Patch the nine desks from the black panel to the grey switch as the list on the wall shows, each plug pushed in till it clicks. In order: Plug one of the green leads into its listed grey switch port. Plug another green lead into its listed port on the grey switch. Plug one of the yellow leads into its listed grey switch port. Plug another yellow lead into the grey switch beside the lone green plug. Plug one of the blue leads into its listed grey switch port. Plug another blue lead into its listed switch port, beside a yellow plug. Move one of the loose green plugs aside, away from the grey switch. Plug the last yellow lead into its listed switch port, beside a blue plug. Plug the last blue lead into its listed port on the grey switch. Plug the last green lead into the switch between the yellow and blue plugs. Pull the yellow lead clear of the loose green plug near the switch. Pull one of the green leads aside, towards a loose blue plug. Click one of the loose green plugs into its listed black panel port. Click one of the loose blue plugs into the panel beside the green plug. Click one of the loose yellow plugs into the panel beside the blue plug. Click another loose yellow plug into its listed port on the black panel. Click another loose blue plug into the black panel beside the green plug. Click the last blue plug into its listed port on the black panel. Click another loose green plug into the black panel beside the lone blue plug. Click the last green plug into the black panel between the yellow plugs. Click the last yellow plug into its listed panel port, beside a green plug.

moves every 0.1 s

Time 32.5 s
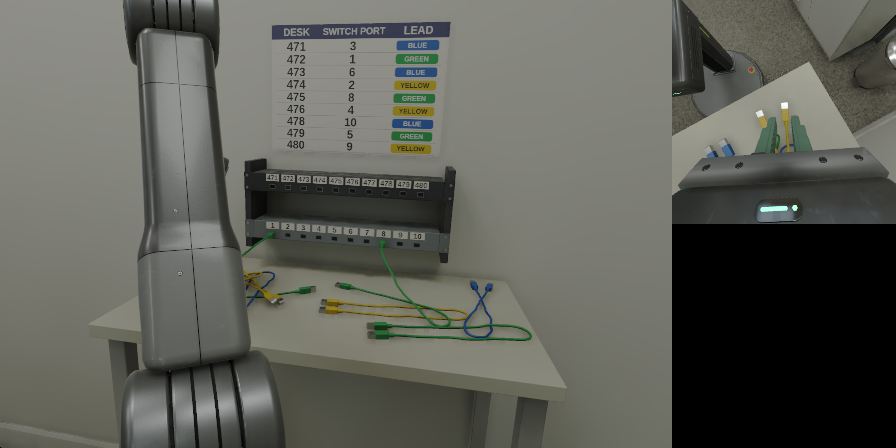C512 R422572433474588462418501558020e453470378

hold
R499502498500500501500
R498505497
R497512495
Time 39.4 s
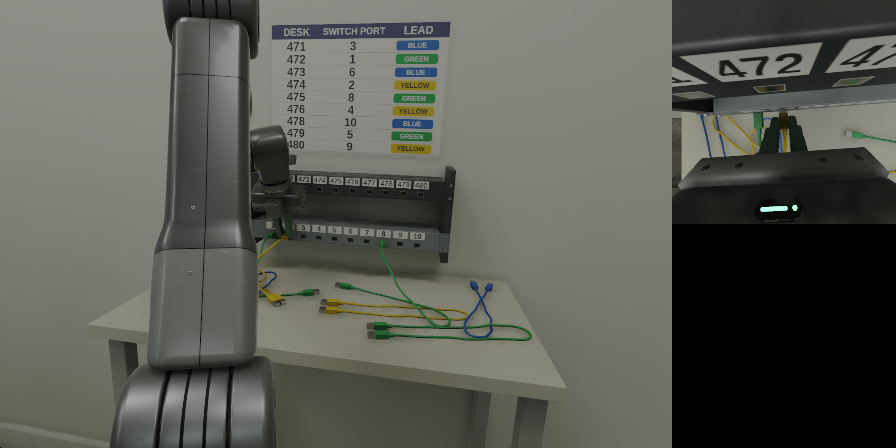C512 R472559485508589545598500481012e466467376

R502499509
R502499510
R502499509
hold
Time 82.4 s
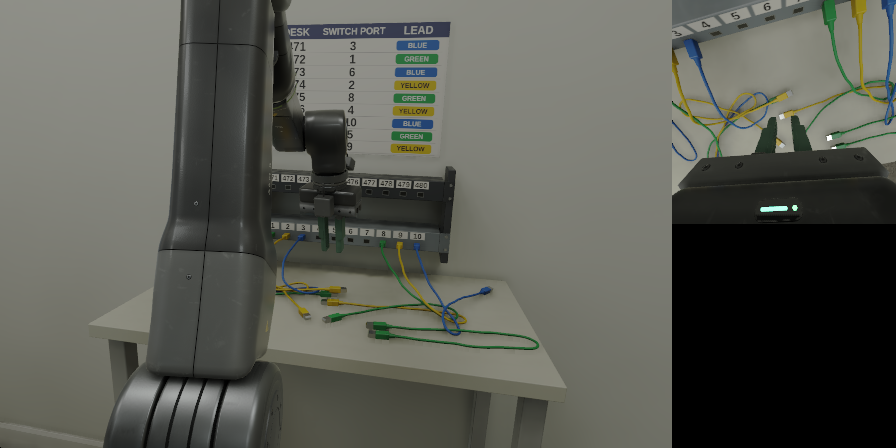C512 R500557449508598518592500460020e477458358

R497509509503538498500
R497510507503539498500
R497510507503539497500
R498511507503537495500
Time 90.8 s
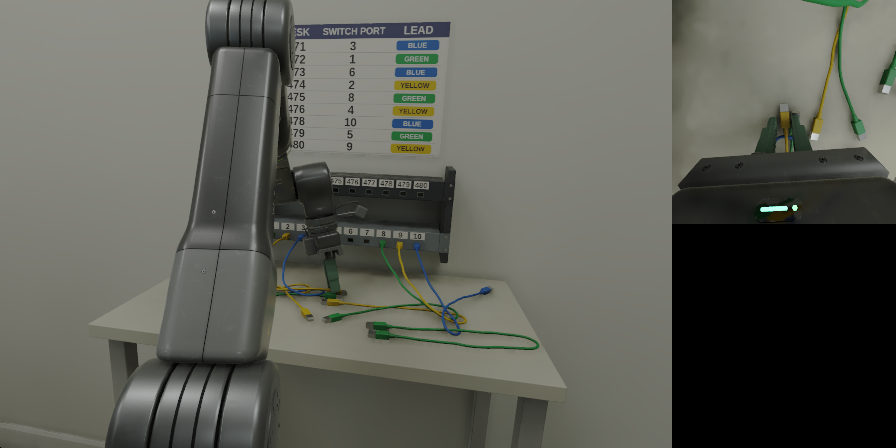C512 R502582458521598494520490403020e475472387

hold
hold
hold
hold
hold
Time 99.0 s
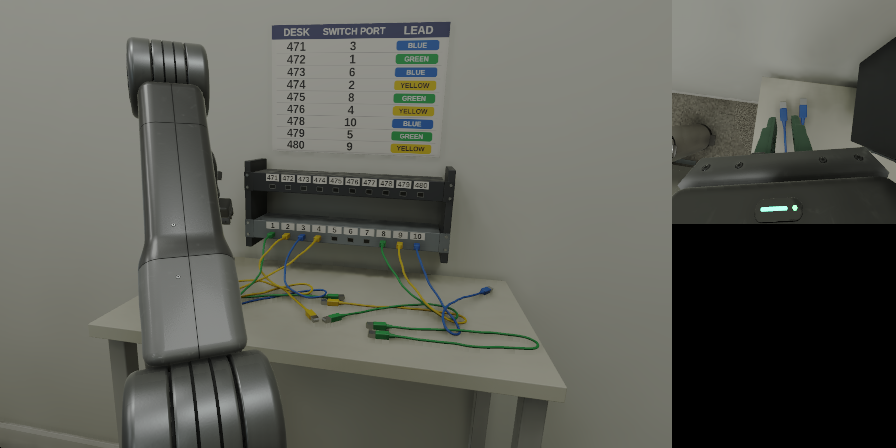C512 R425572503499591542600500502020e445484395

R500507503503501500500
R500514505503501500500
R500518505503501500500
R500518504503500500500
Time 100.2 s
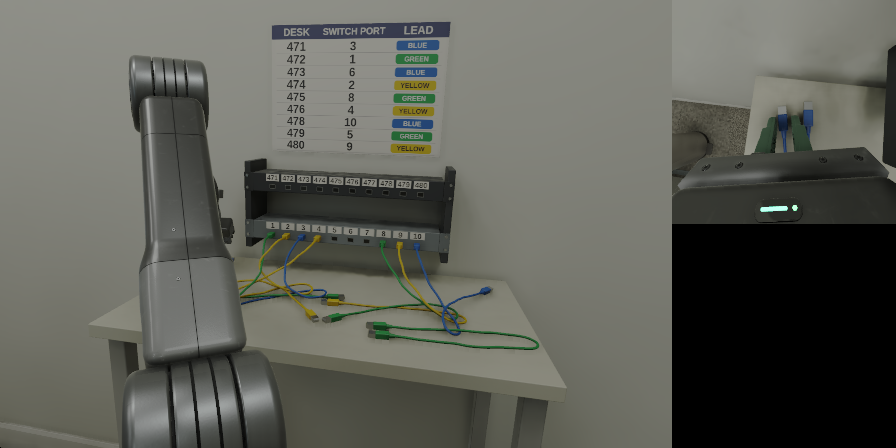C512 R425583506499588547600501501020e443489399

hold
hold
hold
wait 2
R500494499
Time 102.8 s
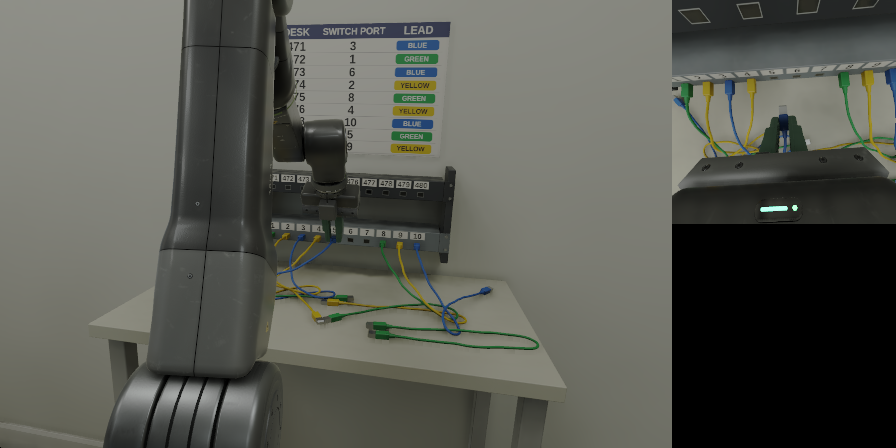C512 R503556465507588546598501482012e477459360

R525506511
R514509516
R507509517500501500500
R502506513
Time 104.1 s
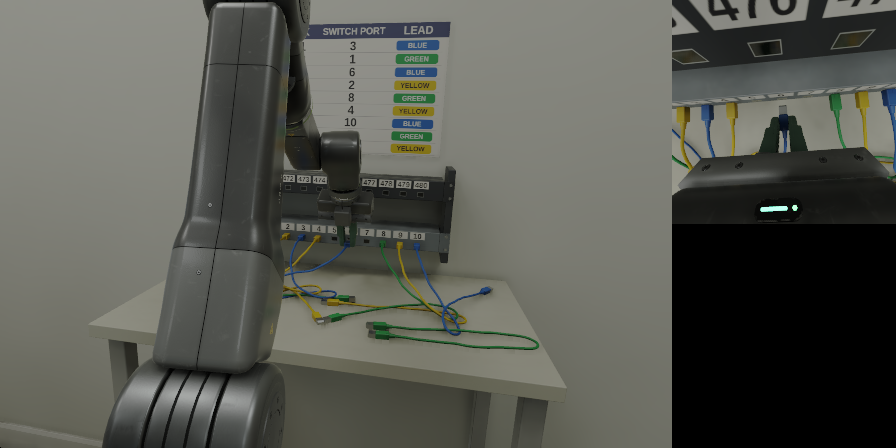C512 R509560474508589546598501481012e480463370

R501499503499500499500
R501499504
R501499504500500500500
R501499504
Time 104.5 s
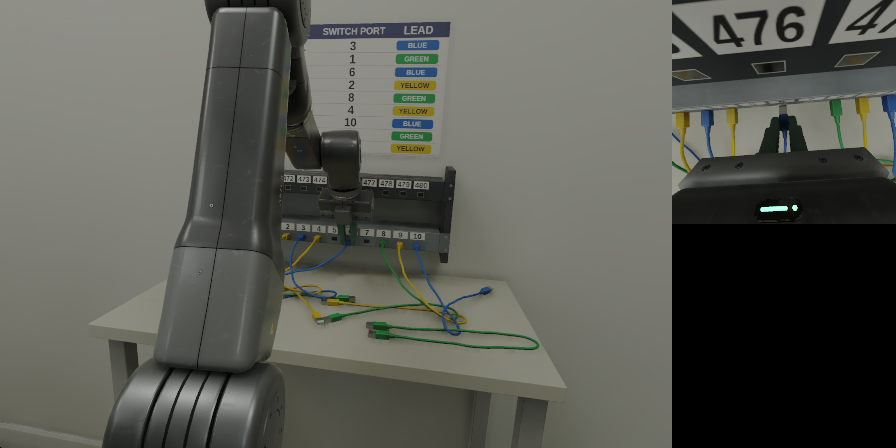C512 R509560476509589545598500481012e480464372

R501499504
R501499504
R501499505
R501499506
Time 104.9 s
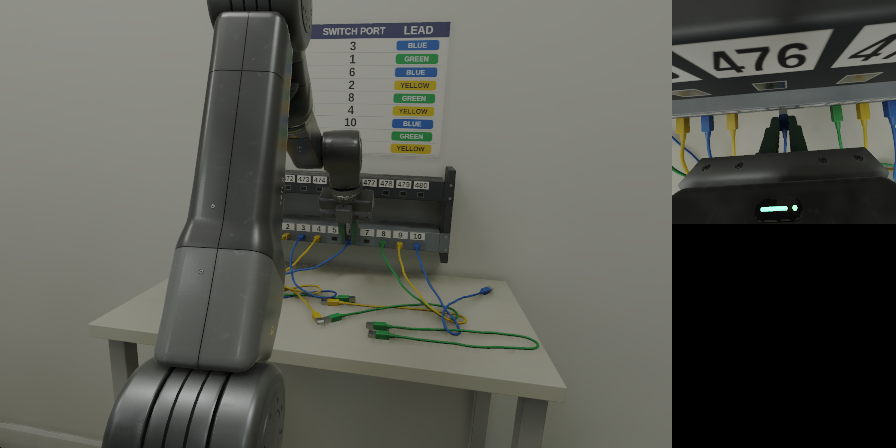C512 R510560478509589544598500481012e480465373

R501499506
R501499506
R502499508
R502499509
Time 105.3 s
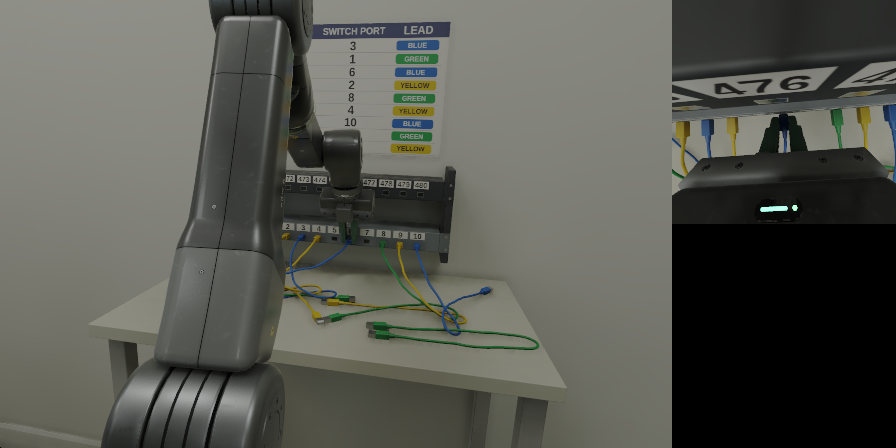C512 R510560479509590544598500481012e480466375

R502499509
R502499509
hold
hold
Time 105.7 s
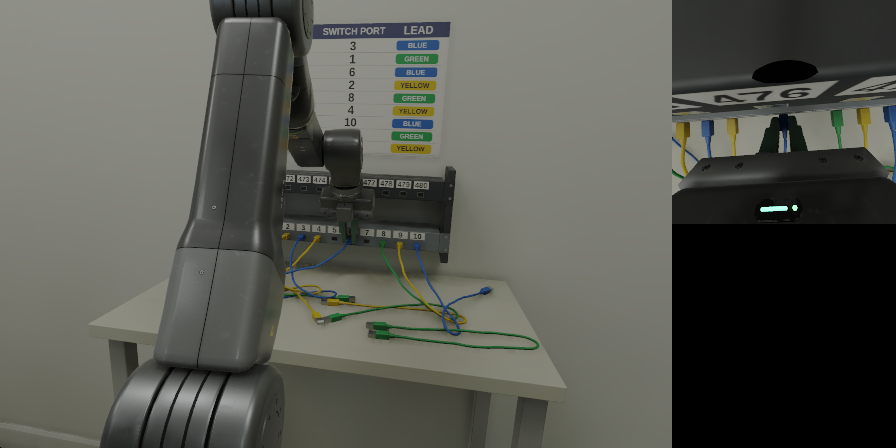C512 R510560479509590543598500481012e481466376

hold
R501499504
R500499501503500500510
R500499500502500500508
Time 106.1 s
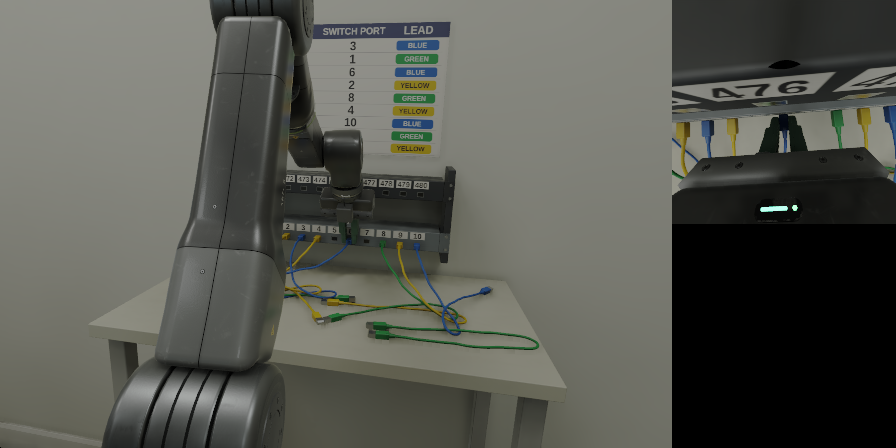C512 R510560479508589544598500481012e480466375

R500499500
hold
hold
hold
hold
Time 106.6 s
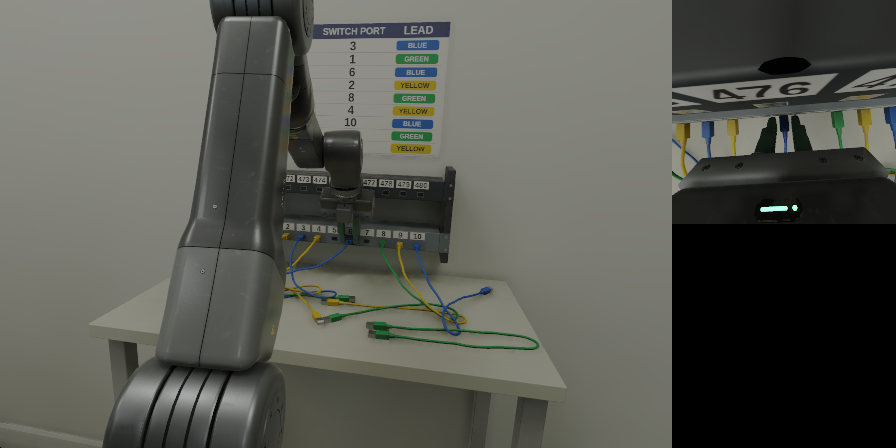C512 R510560480509589545598500481020e480465375

hold
R500496497
R499492494
R498487487500498500500
R496483480500495500500
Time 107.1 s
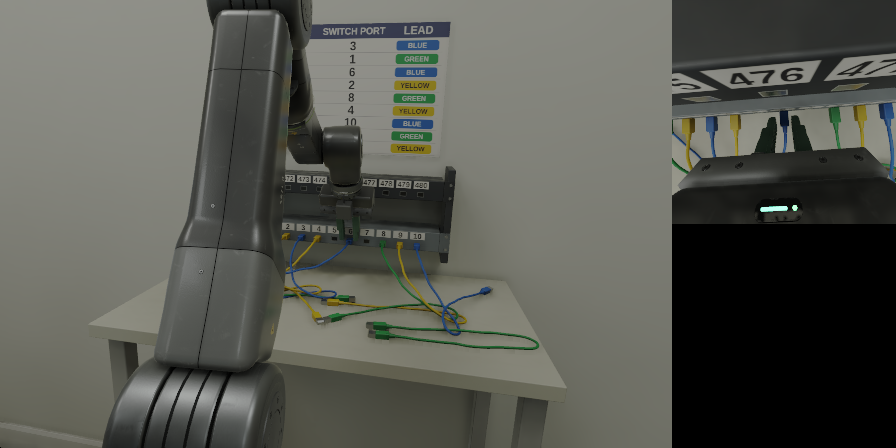C512 R509557477508589545598500482020e480464372

R496481471500489500500
R496483464498481500500
R499489459496473500500
R502495458494467499500
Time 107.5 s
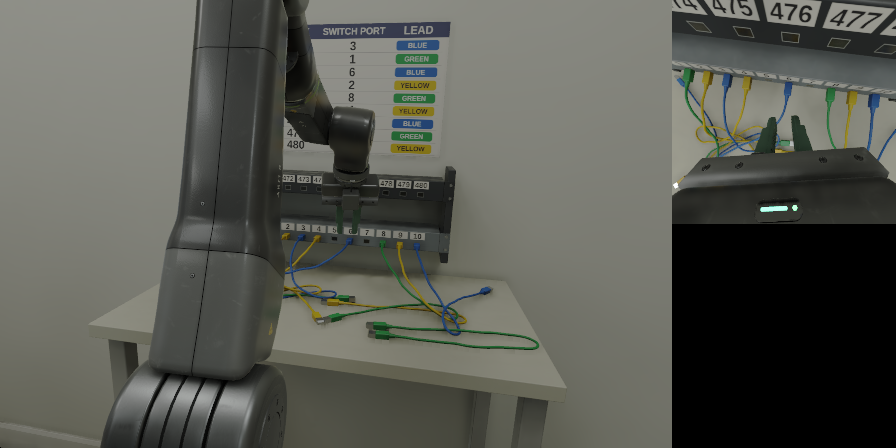C512 R508551462496590543600500509020e481459358

R505500458493464498500
R508503458492462497500
R510504459492461496500
R512506460494461496500
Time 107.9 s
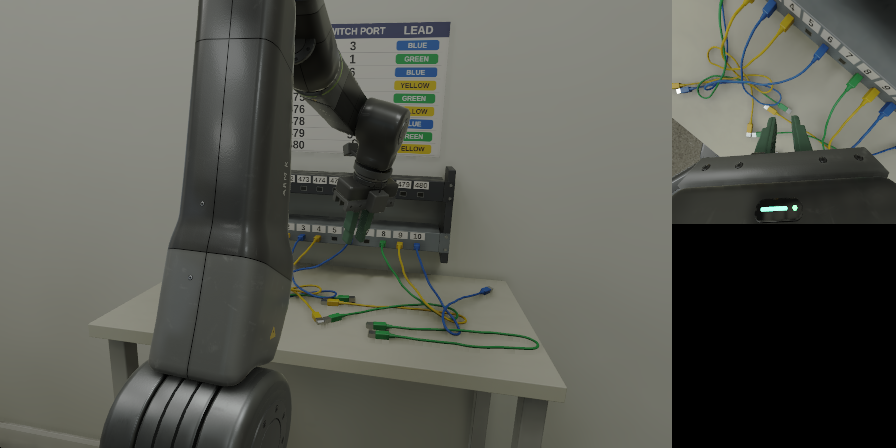C512 R511551444480594526579499561020e484457354

R516511461498462498500
R520517463501465502500
R523524468503468507500
R524529472503472511500
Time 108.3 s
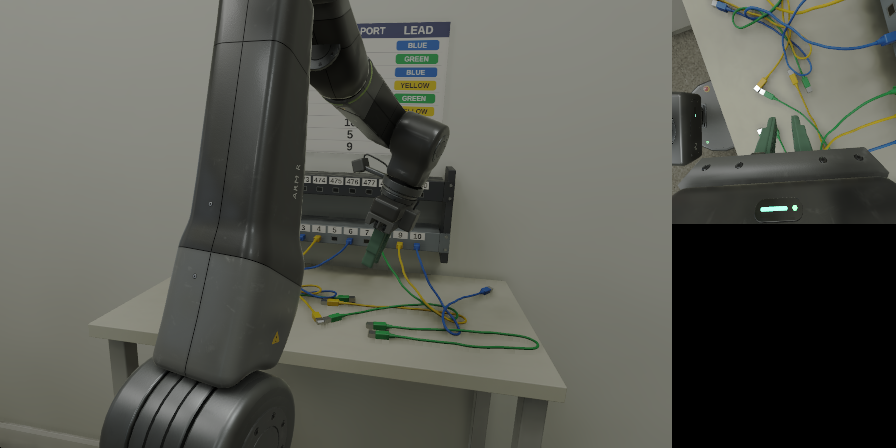C512 R519559429467593513536500593020e490459355

R520530477502478510500
R514527482502483507500
R508520488501489504500
R503512494500495501500
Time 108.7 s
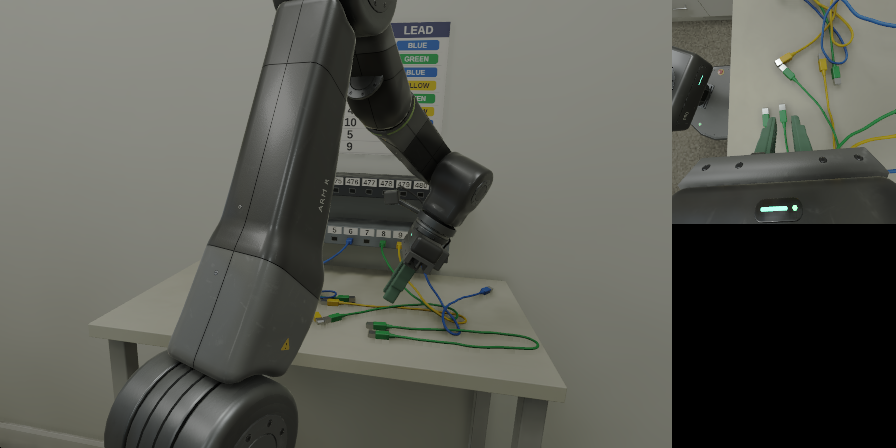C512 R526570421453588505511500599020e500463364

R500505497
hold
R500499499500500500500
R500499500
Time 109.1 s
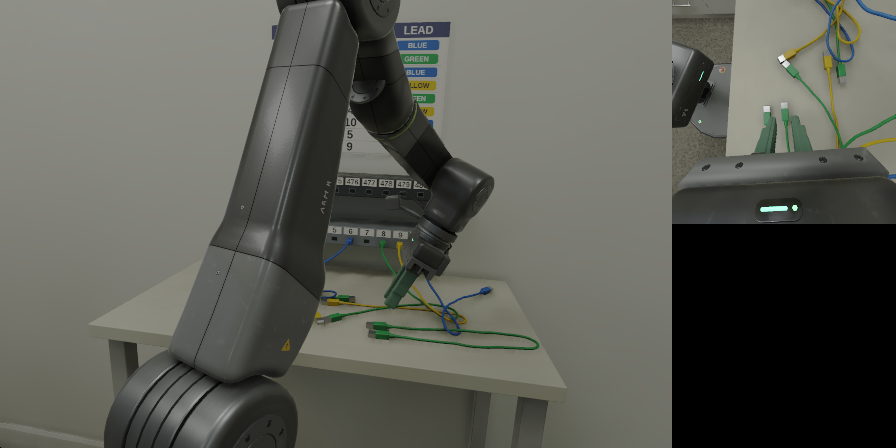C512 R526572420453588504509500600020e501464364

R500500500
R498504500
R496508501
R494514501500499500500
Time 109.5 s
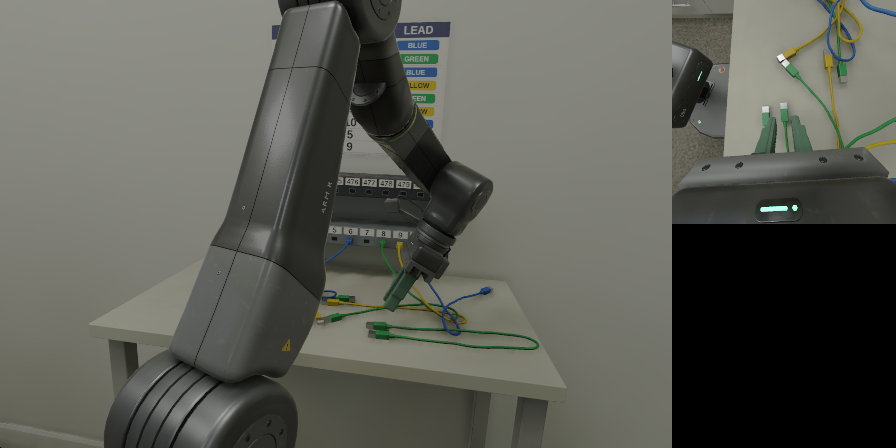C512 R525574420453588504509500600020e501464365

R493518500
R494518499
R496515499
R498510499
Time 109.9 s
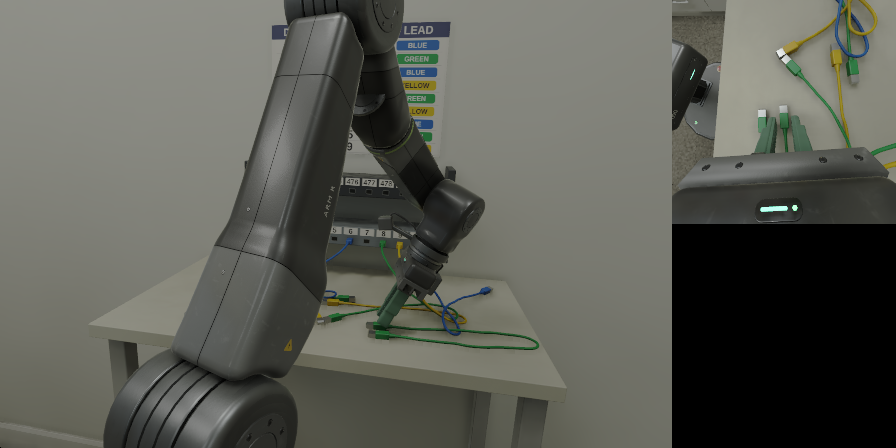C512 R523582421453588504508500600020e503466369

R500507499
R500503499
hold
R499499499500500500480
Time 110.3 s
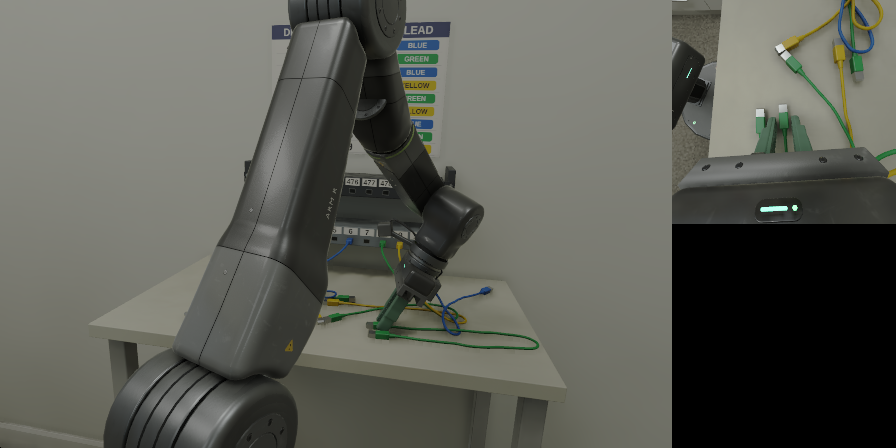C512 R523584421453588504508500600020e503467370

hold
hold
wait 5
R499499500
hold
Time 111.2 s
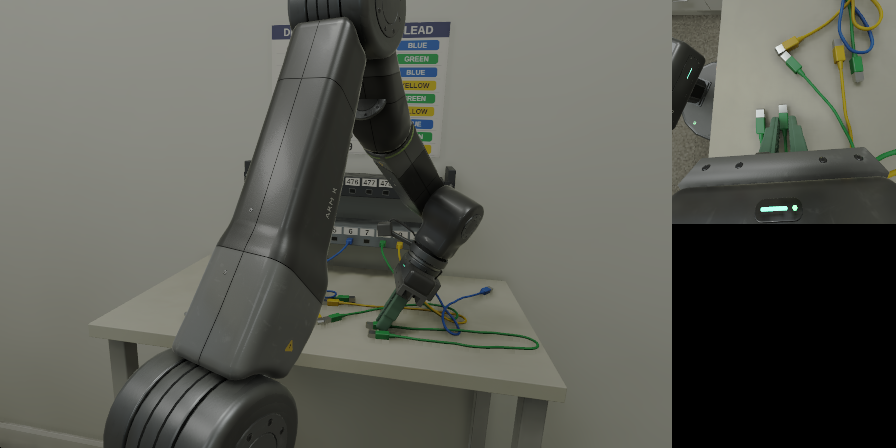C512 R523583421453588504508500600012e503467370

hold
hold
R499495500500501499500
R499489500500503499500
R496482502500507498500
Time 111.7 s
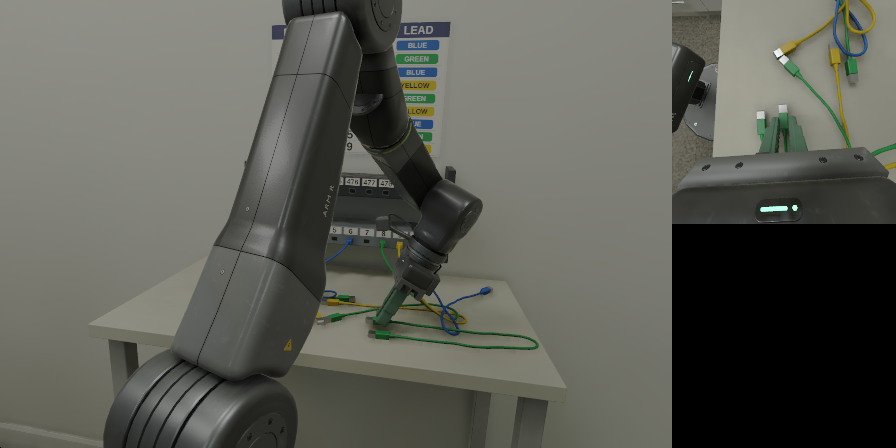C512 R523580421454589505512500599012e502466369

R492477506500514497500
R486473511499522494500
R482472515497529492500
R478474517496534491500
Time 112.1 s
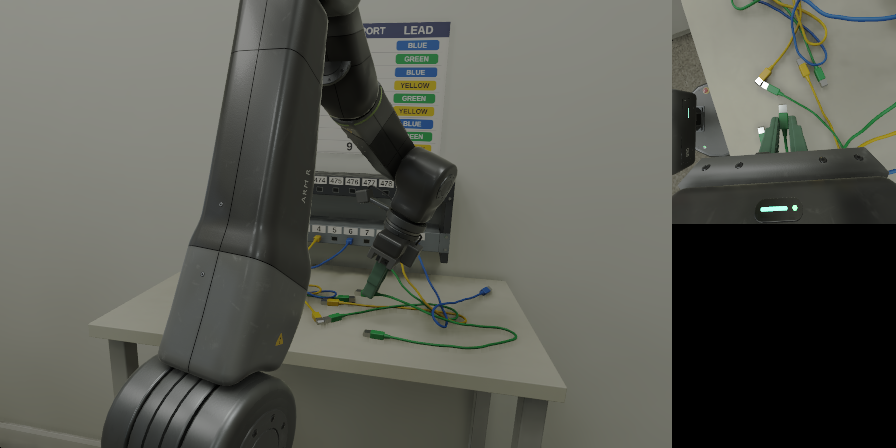C512 R516569427468593517547500588012e492460358

R476476520495536492500
R476478526496538496500
R476481533499538499500
R477485541504538502500
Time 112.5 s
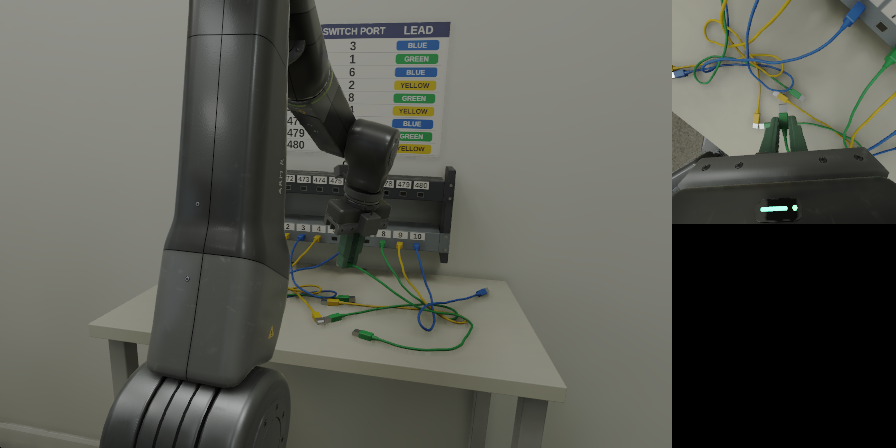C512 R506560440486595527587499549012e482457351

R479488547508538503500
R482491550510536503500
R485493549510533502500
R490498544509527501500
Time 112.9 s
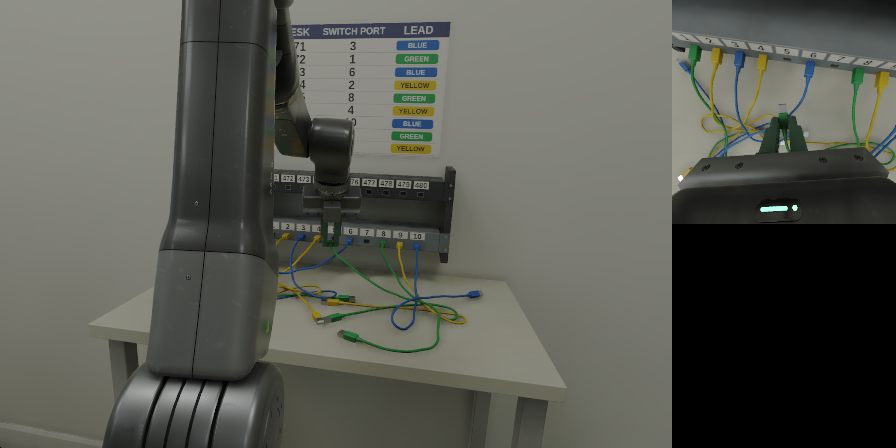C512 R499556461501590543600499499012e478458357

R495503539507520501500
R501507531504513501500
R504509523501507500500
R504507514500503500500
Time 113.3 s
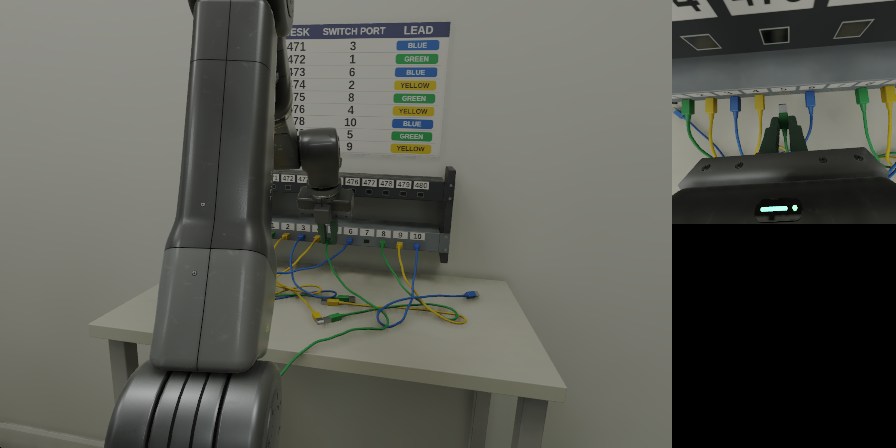C512 R499560474508588546598500482012e476462368

R503504508
R502502502501501500500
R501500500
hold
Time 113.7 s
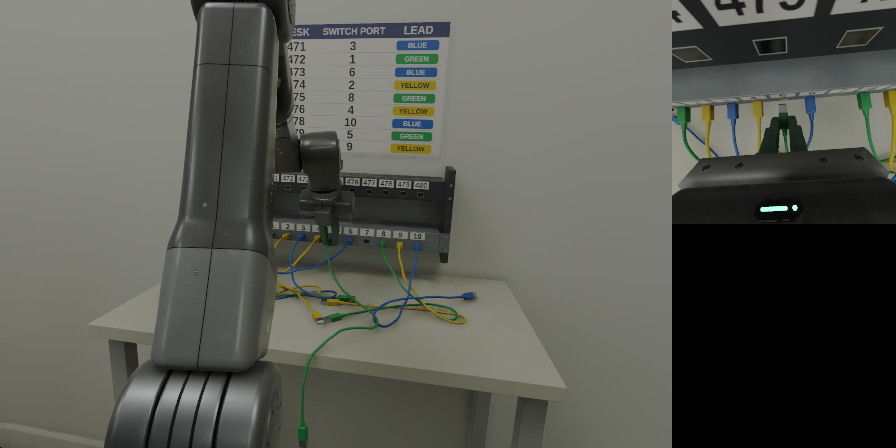C512 R499561476509588547598500481012e476463370

hold
hold
hold
hold
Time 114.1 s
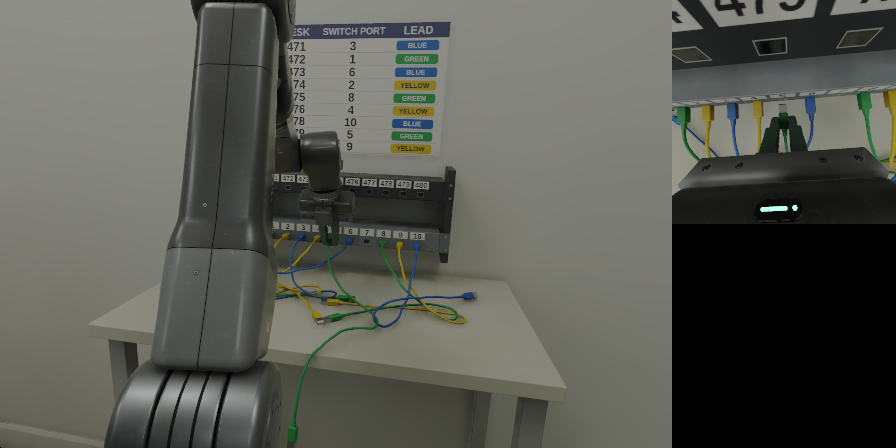C512 R499561476509588547598500481012e476463370

R501499498
hold
hold
hold
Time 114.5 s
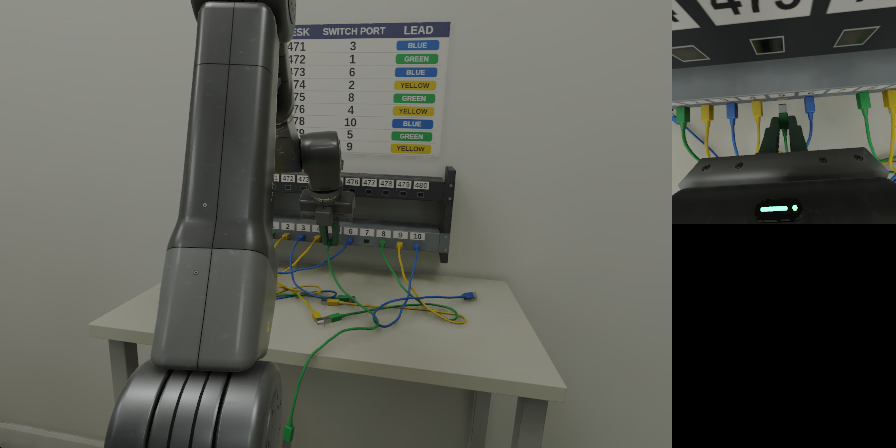C512 R499561476509588547598500481012e476463370

hold
hold
hold
hold
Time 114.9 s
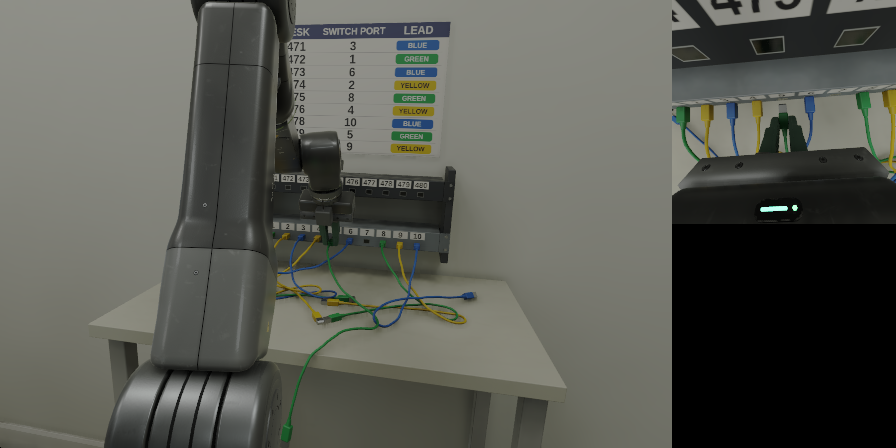C512 R499561476509588547598500481012e476463370

hold
hold
hold
R501498501499500500500
R502497503
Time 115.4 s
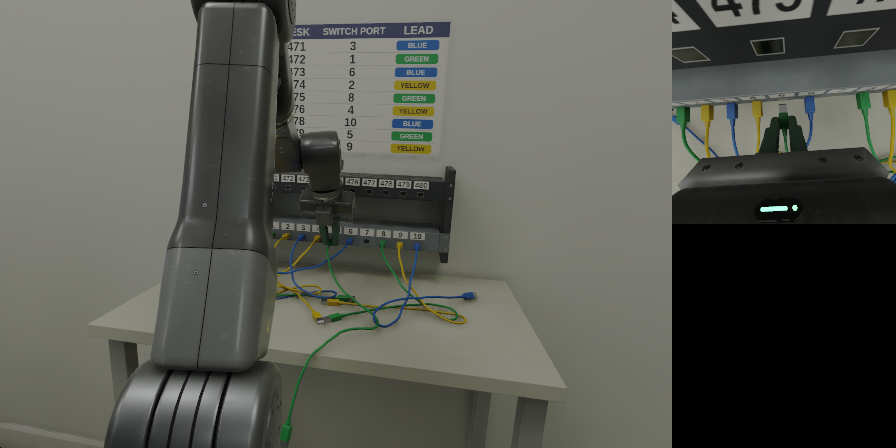C512 R500560476509588546598500481012e476463371

R502498504
R501499503
R501499503
R501499504
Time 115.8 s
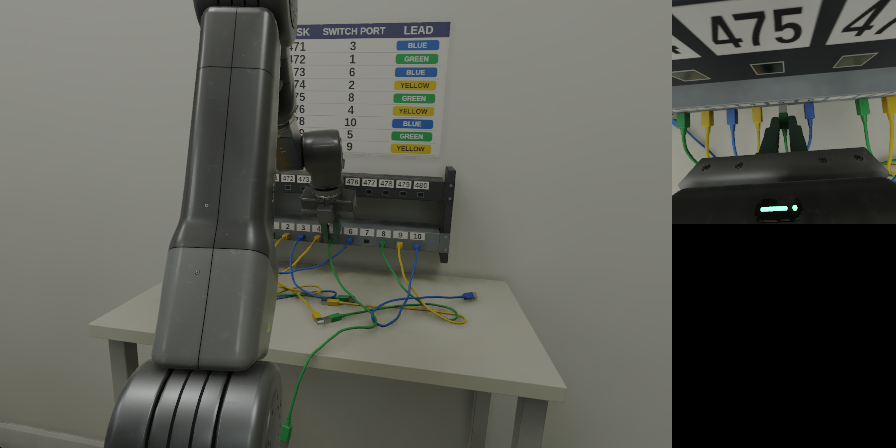C512 R500560478509589545598500481013e477464372

R501499505
R501498505
R501498505
R501498505
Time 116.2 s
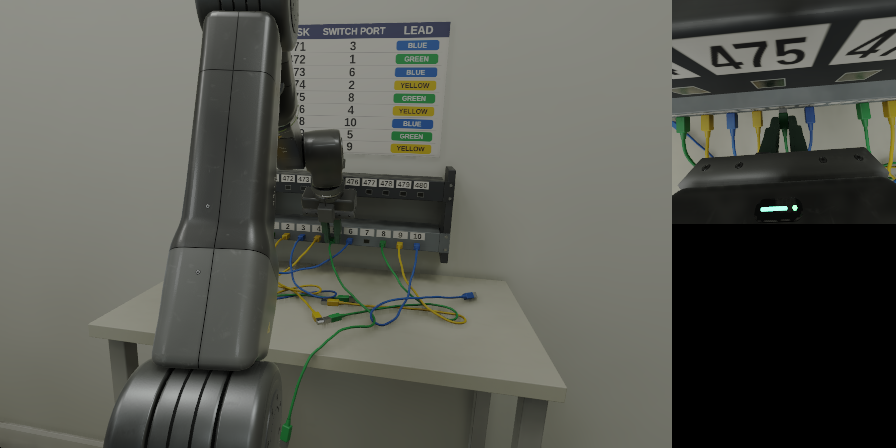C512 R500560479509589545598500481012e477465374

R501499507
R502499509
R502499510
R502499511
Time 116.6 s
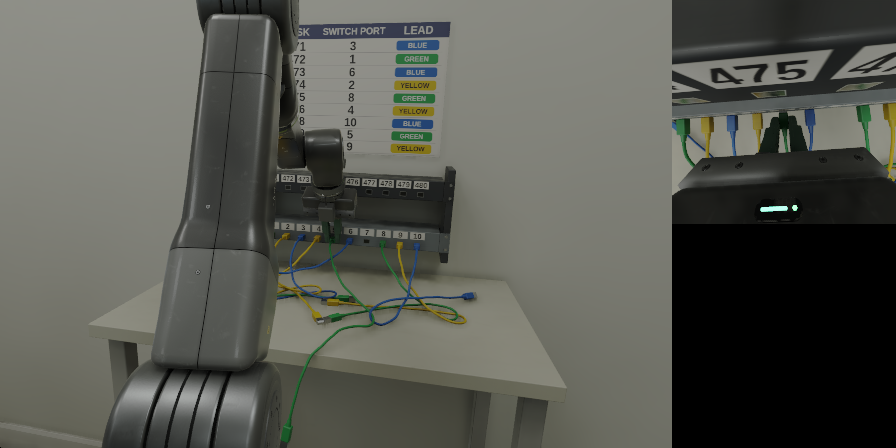C512 R501560481508589544598500481012e477465375

hold
R502498508
hold
hold
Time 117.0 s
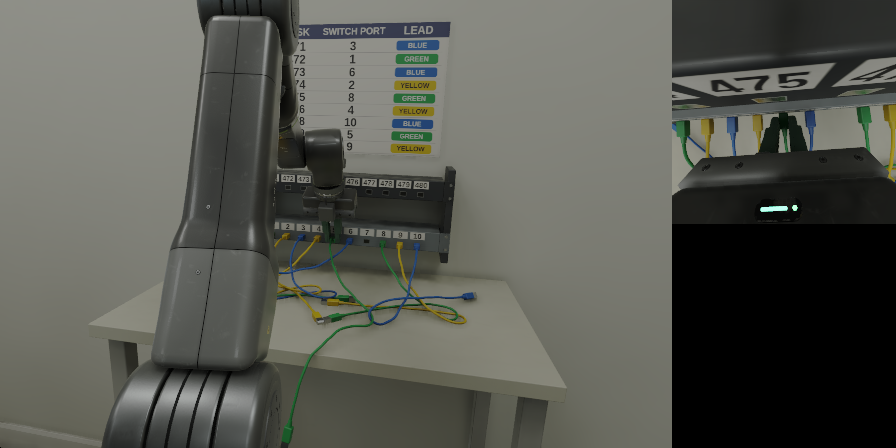C512 R501560481508590544598500481012e477466376

R502499508503500499500
R501499507
R501498503
R500499501502500499510
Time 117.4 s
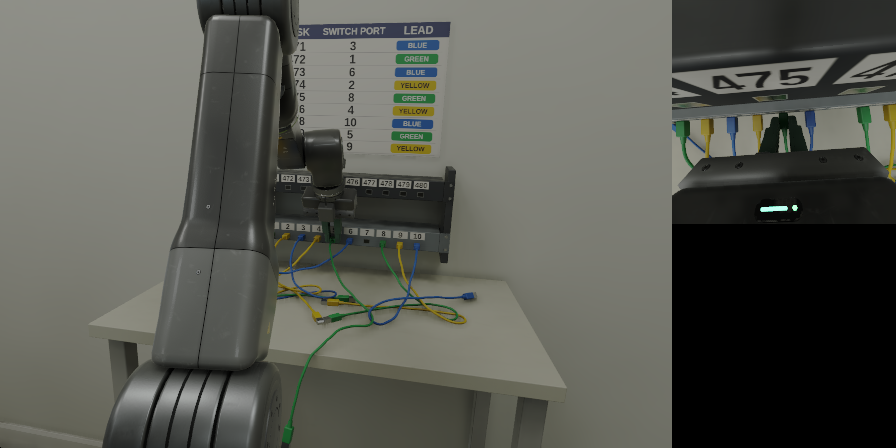C512 R501560481509589544598500481012e477465375

R500498501502500500508
hold
R501498501
hold
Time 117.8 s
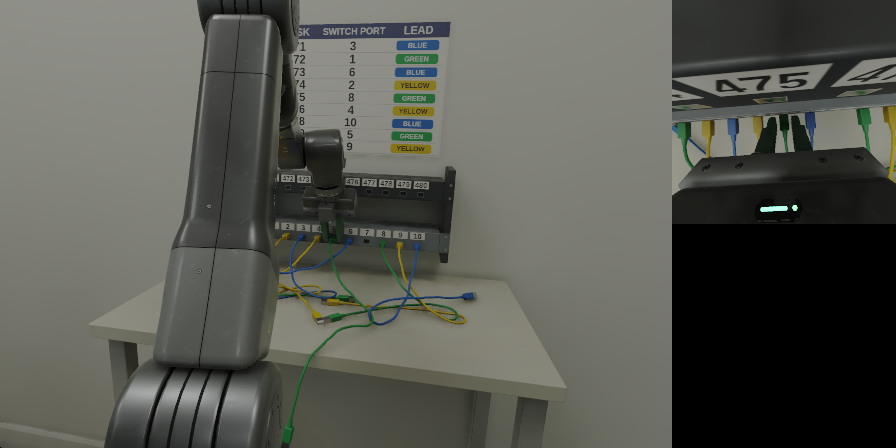C512 R501560481509589546598500481020e477465375

hold
hold
hold
R499496497
R499493493
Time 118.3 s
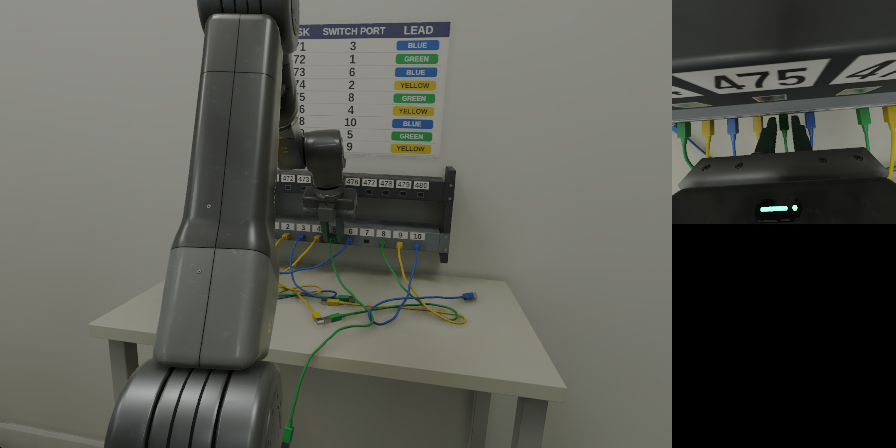C512 R501560481509588546598500481020e477465374

R498487487499498500500
R496482480499495500497
R494480471496489500500
R494483464492483500500
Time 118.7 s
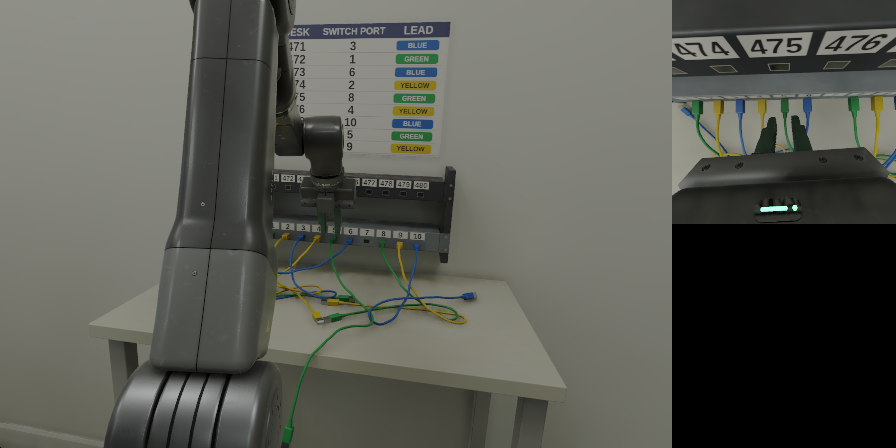C512 R499553473505590544599499490020e477461365

R495489460486478500500
R496494458481473498500
R499499462480469496483
R502502467482467495500
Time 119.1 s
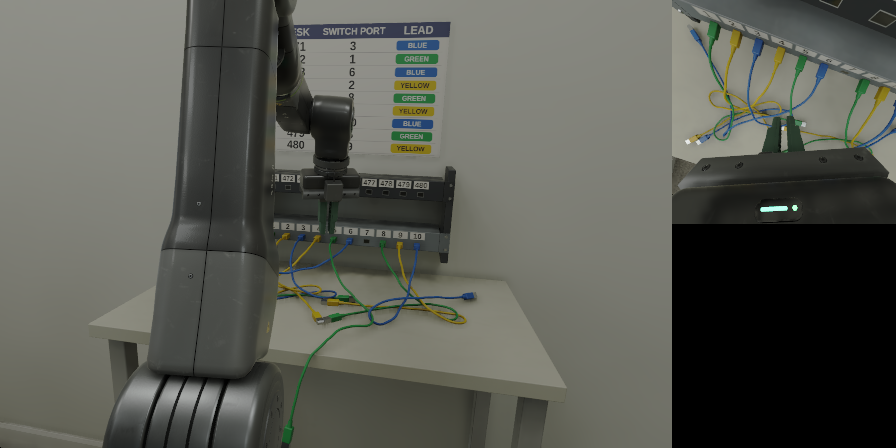C512 R497550456495598521596499529000e478459360

R504506472487465495500
R505509477493463496500
R505512483497462499500
R506515490500461501500
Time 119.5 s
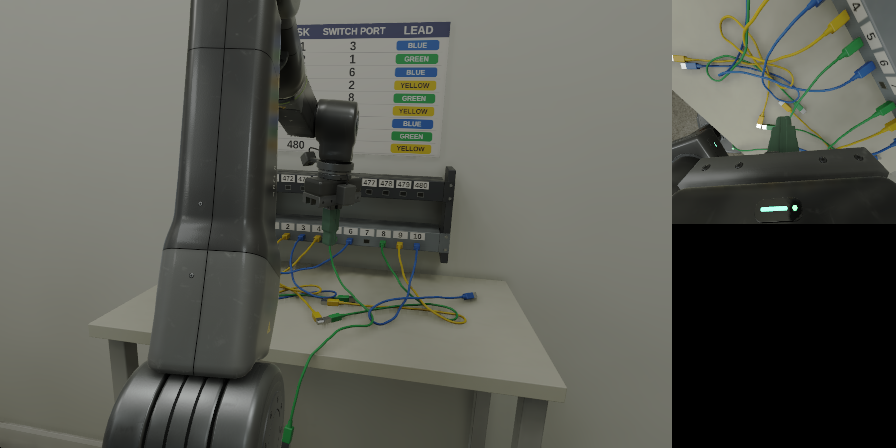C512 R499554446494600505566500575000e479459361

R506520496503462504500
R506523500503466507500
R505524501502473508500
R503523500502479508500
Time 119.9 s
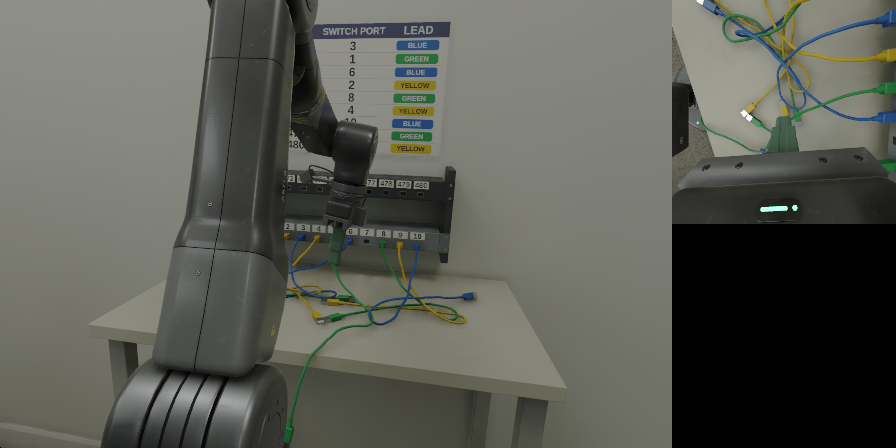C512 R501564445483598503521501598000e482462367

R501518499502487506500
R500511498501494503500
R500505498500498501500
hold
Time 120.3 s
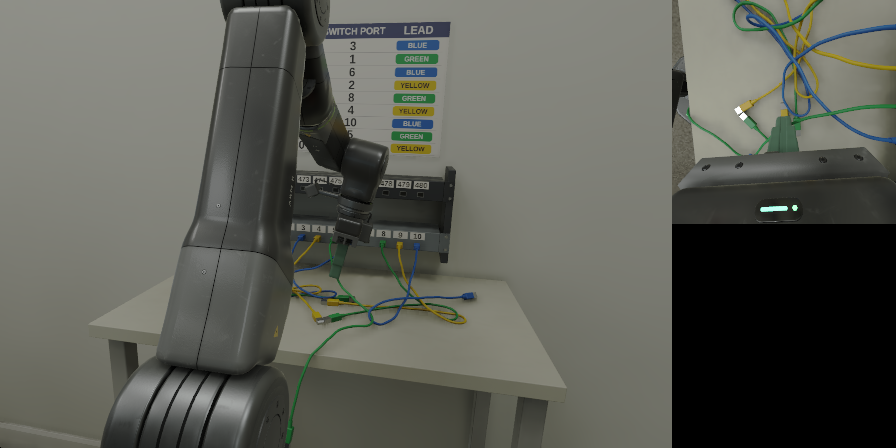C512 R502570445476597502508500600000e485464371

R500499499
hold
R500498499
R502494499
